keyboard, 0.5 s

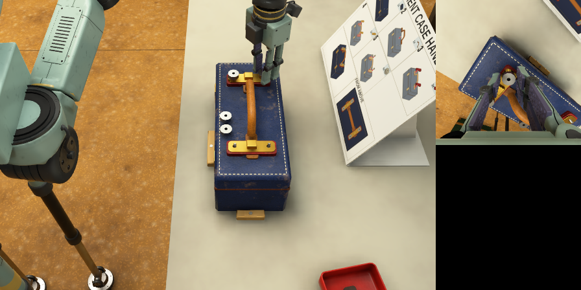R 95 673 749, 0 100 0, 61 0 -79, 30. Base. Camera 1639, -1 78 62, 100 1 0

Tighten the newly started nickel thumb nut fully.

> f2 e31 x12
